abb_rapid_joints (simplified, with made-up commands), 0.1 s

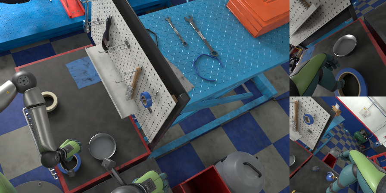R joints 159 60 -109 90 -80 104 -143, 427 -384 544, 0 0 -100, 98 -21 0, 96, tips 15 -12 123, 21 106 124, 4 106 125, -13 107 122, -28 104 102. L joints 99 5 -112 120 -124 88 -53, 396 -51 56, 0 0 -100, -100 -10 0, 43, tips 15 -18 124, 21 -75 125, 4 -76 125, -13 -77 122, -28 -78 109. Camera 225 -374 1401, 44 21 -88, 69 -70 18
T_ROB_R: MoveAbsJ [159.4,59.6,-108.7,89.6,-80.1,103.6,-142.8], v10, fine, tool0;
T_ROB_R: g_MoveTo 96.0;
T_ROB_R: Set_thumb [15.0,-12.0,123.1];
T_ROB_R: Set_index [21.1,105.6,124.2];
T_ROB_R: Set_middle [4.0,106.3,125.3];
T_ROB_R: Set_ring [-12.5,106.7,121.6];
T_ROB_R: Set_little [-28.1,104.4,102.2];
T_ROB_L: MoveAbsJ [99.0,5.1,-112.3,120.5,-124.5,88.0,-53.2], v10, fine, tool0;
T_ROB_L: g_MoveTo 42.7;
T_ROB_L: Set_thumb [14.8,-18.0,124.4];
T_ROB_L: Set_index [21.3,-75.3,125.3];
T_ROB_L: Set_middle [4.0,-76.1,125.3];
T_ROB_L: Set_ring [-12.7,-76.5,121.6];
T_ROB_L: Set_little [-27.5,-78.4,109.1];

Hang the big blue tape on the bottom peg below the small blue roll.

T_ROB_L: MoveAbsJ [98.4,5.1,-113.0,119.7,-125.3,87.4,-53.4], v40, fine, tool0;
T_ROB_L: g_MoveTo 36.8;
T_ROB_L: Set_thumb [14.8,-23.0,124.4];
T_ROB_L: Set_index [21.3,-70.3,125.3];
T_ROB_L: Set_middle [4.0,-71.1,125.3];
T_ROB_L: Set_ring [-12.7,-71.5,121.6];
T_ROB_L: Set_little [-27.6,-73.4,109.1];
